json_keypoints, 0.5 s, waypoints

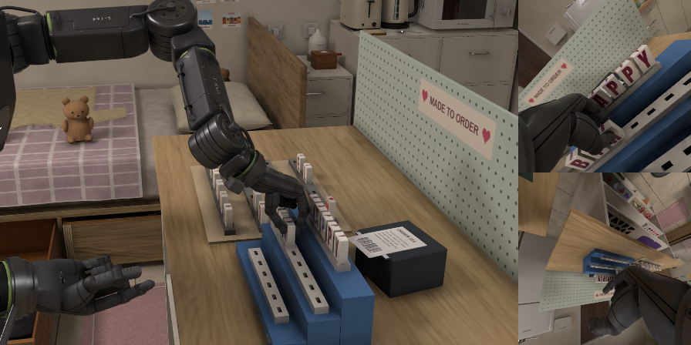R 451 -298 226, 94 22 25, 2 71 -71, 29, tips 12 11 104, 12 68 105, 5 37 62, -9 34 56, -18 33 50. L 601 93 103, 14 5 -99, -94 -32 -15, 7, tips 12 -29 103, 19 -49 105, 6 -49 104, -9 -35 48, -19 -35 43. Base. Camera 650 -930 627, -9 92 -38, 99 10 1
{"right": {"points": [338.6, -324.6, 195.5, 450.9, -314.9, 243.4, 452.0, -280.4, 208.7], "thumb": [12.3, 10.8, 104.3], "index": [12.5, 67.8, 105.4], "middle": [5.3, 36.8, 62.4], "ring": [-8.5, 33.9, 55.5], "little": [-18.3, 32.8, 50.2]}, "left": {"points": [584.4, 86.0, 222.1, 588.0, 88.3, 101.5, 613.4, 96.9, 105.4], "thumb": [12.4, -29.1, 103.3], "index": [19.4, -48.5, 105.0], "middle": [5.9, -49.1, 104.3], "ring": [-8.7, -35.4, 47.9], "little": [-18.6, -35.0, 43.3]}, "base": [0.0, 0.0, 0.000]}

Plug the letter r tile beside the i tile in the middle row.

{"right": {"points": [338.8, -324.3, 195.4, 451.2, -314.7, 243.1, 452.3, -280.1, 208.3], "thumb": [12.4, 10.8, 104.3], "index": [12.5, 67.9, 105.4], "middle": [5.3, 36.9, 61.7], "ring": [-8.6, 34.0, 55.1], "little": [-18.2, 32.8, 50.2]}, "left": {"points": [584.3, 86.5, 210.4, 590.8, 90.0, 90.2, 609.5, 96.3, 93.1], "thumb": [19.9, -71.9, 72.1], "index": [14.3, -22.5, 91.0], "middle": [3.6, -25.9, 89.3], "ring": [-8.7, -36.3, 47.6], "little": [-18.3, -35.0, 43.3]}, "base": [-0.1, 0.1, 0.000]}
